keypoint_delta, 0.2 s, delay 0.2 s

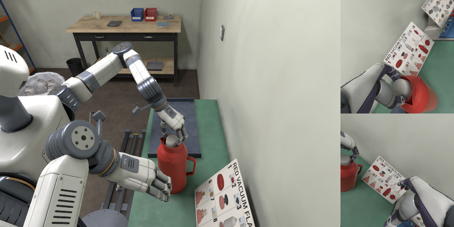R -77 464 254, 0 100 0, 100 0 5, 96, tips 15 -12 123, 21 106 124, 4 106 125, -13 107 122, -28 104 102. L -1 589 529, 0 100 0, -86 0 51, 44, tips 15 -16 125, 24 -75 125, 6 -74 126, -10 -42 56, -22 -42 51. Base. Camera 1716, -1 65 76, 100 2 0

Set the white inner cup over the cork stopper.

R500500500 L503479521457499522544500477t500527499i500472500m500470500r500501504l501502505 B500500500
